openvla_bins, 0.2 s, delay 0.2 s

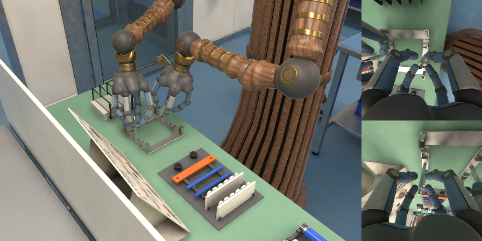R -166 3 1360, 10 96 25, 98 -6 -17, 36, tips 0 -28 179, 28 0 179, 0 27 179, -28 0 179. L -50 -55 1430, -28 71 65, 8 -66 75, 35, tips 0 27 179, 27 0 179, 0 -28 179, -29 0 179. Base. Camera 928, 0 -79 -62

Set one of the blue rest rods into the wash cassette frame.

128 124 124 128 128 128 48 128 128 128 128 128 128 128 128 128 128 128 128 128 123 124 128 128 128 47 128 128 128 128 128 128 128 128 128 128 128 128 128 128 128
